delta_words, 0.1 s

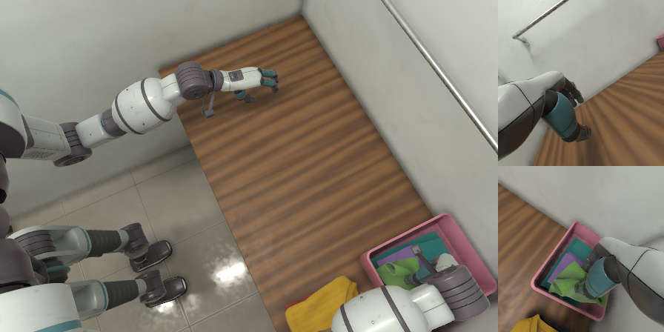R 439 981 34, -27 96 -12, 86 29 41, 7, tips 19 39 154, 25 66 153, 5 66 153. L 42 1005 601, 46 87 15, -83 48 -27, 60, tips 21 -18 153, 30 -98 155, 6 -98 154. Base. Camera 1148, 0 94 33, 100 0 0

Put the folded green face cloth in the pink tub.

R right 8 down 6 away 4 tipaway 0 close 6t506536486i503482492m501491496 L right 0 open 1t500500500i500500500m500500500 B500500500
